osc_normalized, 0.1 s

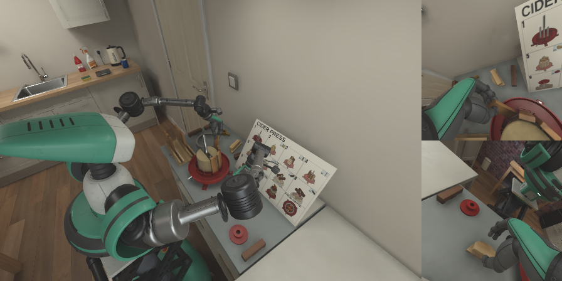R 465 -253 74, 0 -1 -100, -98 19 0, 44, tips 15 18 124, 24 76 125, 6 76 125, -10 40 66, -21 38 59. L 591 36 177, -26 -15 -95, -95 -11 28, 6, tips 15 -37 124, 24 -58 125, 6 -58 125, -11 -43 56, -22 -42 51. Base. Camera 59 -579 831, 48 60 -64, 72 -69 -11

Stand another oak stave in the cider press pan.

[0.000, 0.000, 0.000, 0.000, 0.000, 0.000, 0.09, 0.000, 0.000, 0.000, 0.000, 0.000, 0.000, 0.000, 0.000, 0.000, 0.000, 0.000, 0.000, 0.000, 0.000, 0.000, -0.014, -0.012, 0.005, 0.017, -0.027, 0.002, 1.00, 0.000, 0.000, 0.000, 0.000, 0.000, 0.000, 0.000, 0.000, 0.000, 0.000, 0.000, 0.000, 0.000, 0.000, 0.000, 0.000, 0.000, 0.000]
